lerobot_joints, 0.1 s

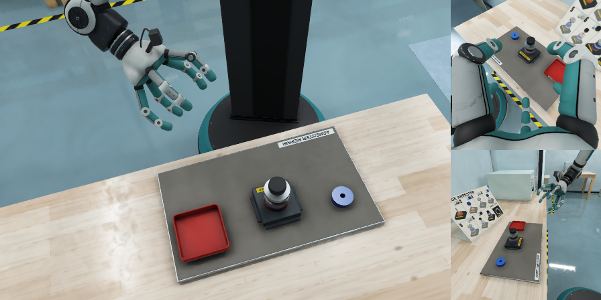R joints 41 33 116 58 69 -6, 504 -116 240, 34 75 -56, 38 -66 -65, 120, tips 0 -72 147, 64 -20 147, 39 54 147, -39 54 147, -64 -20 147. Torso joints 762. Camera 982 79 833, -52 -14 -84, -14 99 -8
{"j1.pos": 40.5, "j2.pos": 32.6, "j3.pos": 115.6, "j4.pos": 58.3, "j5.pos": 69.0, "j6.pos": -5.5, "grip.pos": 76, "thumb_x.pos": 0.0, "thumb_y.pos": -71.7, "thumb_z.pos": 147.0, "index_x.pos": 63.8, "index_y.pos": -20.4, "index_z.pos": 147.0, "middle_x.pos": 39.1, "middle_y.pos": 53.6, "middle_z.pos": 147.0, "ring_x.pos": -39.1, "ring_y.pos": 53.6, "ring_z.pos": 147.0, "little_x.pos": -63.8, "little_y.pos": -20.4, "little_z.pos": 147.0, "t1.pos": 762.2}

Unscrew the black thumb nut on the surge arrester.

{"j1.pos": 32.3, "j2.pos": 32.1, "j3.pos": 111.7, "j4.pos": 49.6, "j5.pos": 65.3, "j6.pos": 20.3, "grip.pos": 65, "thumb_x.pos": 0.0, "thumb_y.pos": -63.7, "thumb_z.pos": 147.0, "index_x.pos": 52.8, "index_y.pos": -17.4, "index_z.pos": 147.0, "middle_x.pos": 32.1, "middle_y.pos": 44.6, "middle_z.pos": 147.0, "ring_x.pos": -32.1, "ring_y.pos": 44.6, "ring_z.pos": 147.0, "little_x.pos": -52.8, "little_y.pos": -17.4, "little_z.pos": 147.0, "t1.pos": 762.3}
